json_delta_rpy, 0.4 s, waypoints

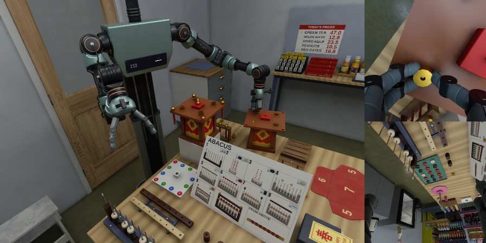R 541 -238 398, 56 0 -83, 0 100 0, 126, tips 0 -75 146, 12 74 147, -12 74 147. L 416 530 194, 0 0 -100, 86 -51 0, 13, tips 0 15 144, 12 -15 146, -12 -15 145. Base. Camera 1142 -350 795, -76 39 -52, 50 86 -8

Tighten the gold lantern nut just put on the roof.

{"right": {"position": {"x": -0.1, "y": -0.2, "z": -0.1}, "index": {"index_x": 0.0, "index_y": -0.1, "index_z": 0.0}, "middle": {"middle_x": 0.0, "middle_y": -0.1, "middle_z": 0.0}}, "left": {"position": {"x": -2.9, "y": -2.0, "z": 0.4}, "rotation": {"roll": 0.1, "pitch": -0.3, "yaw": -54.1}, "grip": 0.00, "thumb": {"thumb_x": 0.0, "thumb_y": -25.9, "thumb_z": -14.0}, "index": {"index_x": 0.0, "index_y": 21.0, "index_z": -9.0}, "middle": {"middle_x": 0.0, "middle_y": 21.0, "middle_z": -9.0}}, "base": {"forward": 0.0, "left": -0.1, "turn_left": 0.0}}
